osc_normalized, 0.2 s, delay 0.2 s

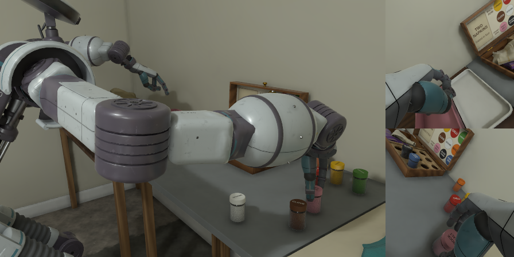R 618 -664 70, 2 1 -100, 90 43 2, 57, tips 21 19 153, 30 97 154, 6 97 154. L 646 277 206, 8 -1 -100, -98 17 -8, 0, tips 44 -96 117, 41 -136 150, 8 -50 80. Base. Camera -131 -1148 497, 56 78 -28, 81 -59 -4

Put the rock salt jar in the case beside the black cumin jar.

[0.000, 0.000, 0.000, 0.000, 0.000, 0.000, 0.34, 0.000, 0.041, 0.000, 0.000, -0.042, 0.000, 0.000, -0.042, 0.000, 0.000, 0.000, 0.000, 0.000, 0.000, 0.000, 1.00, 0.000, 0.000, 0.000, 0.000, 0.000, 0.000, 0.000, 0.000, 0.000, 0.000, 0.000, 0.000]
